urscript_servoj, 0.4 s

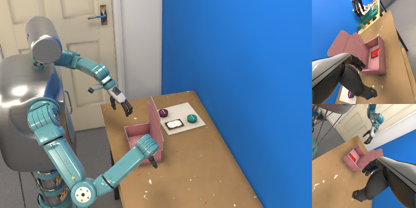R joints 26 40 0 108 80 -93 -66, 455 -283 1008, 30 5 -95, 8 99 7, 62, tips 15 8 124, 21 85 125, 4 85 125. L joints 37 52 -52 133 40 -68 15, 390 149 944, 12 8 -99, -65 76 -1, 72, tips 15 -3 124, 22 -90 125, 4 -90 125. Torso joints 357. Base. Camera 176 -1444 2183, 19 78 -60, 97 -24 0
servoj([0.4597, 0.6970, -0.0025, 1.8788, 1.3929, -1.6167, -1.1496]) # right
rq_move(91) # right
set_thumb([0.015, 0.008, 0.124]) # right
set_index([0.021, 0.085, 0.125]) # right
set_middle([0.004, 0.085, 0.125]) # right
servoj([0.6540, 0.9037, -0.9081, 2.3200, 0.7052, -1.1863, 0.2640]) # left
rq_move(64) # left
set_thumb([0.015, -0.003, 0.124]) # left
set_index([0.022, -0.090, 0.125]) # left
set_middle([0.004, -0.090, 0.125]) # left
set_torso([0.357])
set_base([0.000, 0.000, 0.0000])

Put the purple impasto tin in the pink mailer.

servoj([0.4577, 0.6971, 0.0000, 1.8771, 1.3941, -1.6152, -1.1533]) # right
rq_move(90) # right
servoj([0.6563, 0.8999, -0.9095, 2.3186, 0.7046, -1.1910, 0.2643]) # left
rq_move(63) # left
set_index([0.022, -0.089, 0.125]) # left
set_base([0.000, -0.005, 0.0209])
